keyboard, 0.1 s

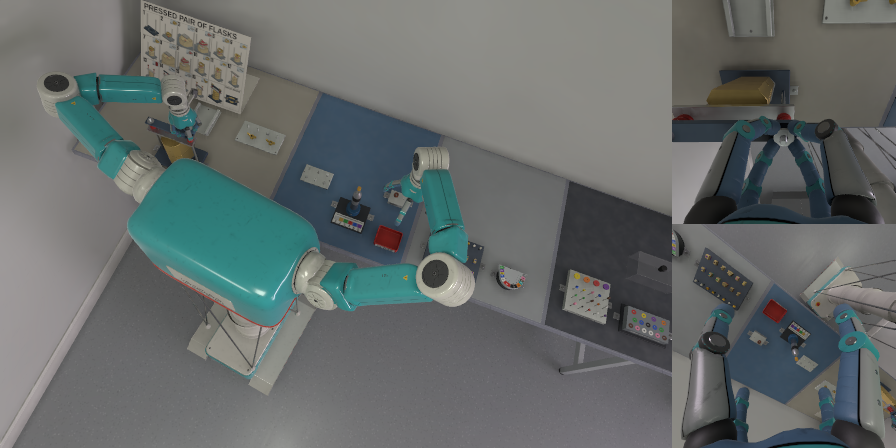R 308 1138 550, 0 100 0, -88 0 47, 126, tips 0 -73 123, 72 0 123, 0 72 123, -72 0 123. L -362 1367 878, 0 100 -1, 91 0 42, 18, tips 0 15 122, 15 0 122, 0 -16 122, -15 0 123. Base. Camera 2419, 9 92 38, 100 -10 0

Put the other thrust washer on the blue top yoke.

L> x1 thumb 0 2 1 index 2 0 1 middle 0 -2 1 ring -2 0 1
